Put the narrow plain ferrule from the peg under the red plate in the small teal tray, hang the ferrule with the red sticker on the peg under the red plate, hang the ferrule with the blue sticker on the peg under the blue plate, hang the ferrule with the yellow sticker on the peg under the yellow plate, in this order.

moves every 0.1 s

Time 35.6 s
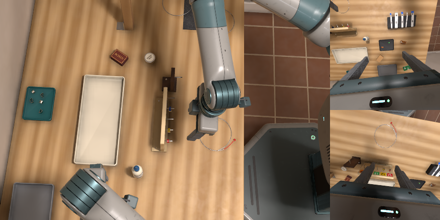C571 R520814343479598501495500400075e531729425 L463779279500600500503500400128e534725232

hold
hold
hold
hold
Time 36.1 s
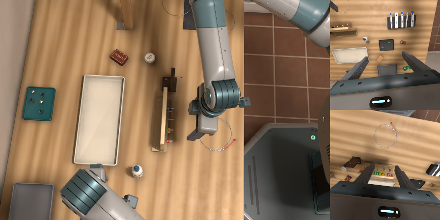C571 R520815343479598501495500400075e531729425 L463779279500600500503500400128e534725232

done
